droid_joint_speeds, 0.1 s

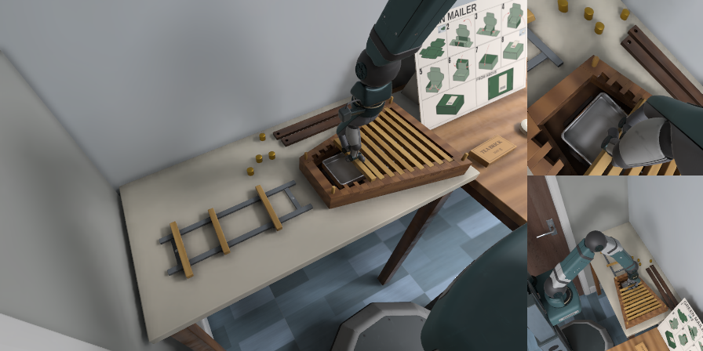R joints 6 41 116 20 -2, 461 -28 52, -56 3 -83, 83 -6 -56, 0, tips 28 62 108, 20 42 64, 5 43 116. Torso joints 686. Base. Camera 142 357 594, 58 -25 -78, -49 -87 -9

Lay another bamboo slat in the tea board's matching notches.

[-0.01, 0.00, 0.00, 0.00, 0.01, 1.00, 0.010, 0.000, 0.000, 0.000, 0.000, 0.000, -0.001, 0.010, -0.008, 0.000, 0.000, 0.000, 0.00]
